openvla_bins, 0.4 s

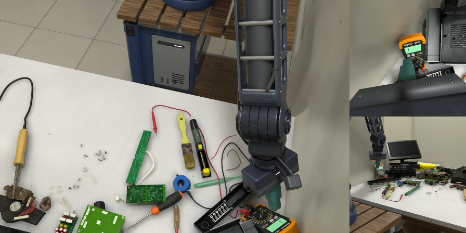R 216 188 824, 22 81 53, -83 45 -34, 0. Camera 872, 0 -60 -80

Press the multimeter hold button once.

127 124 125 128 128 128 0
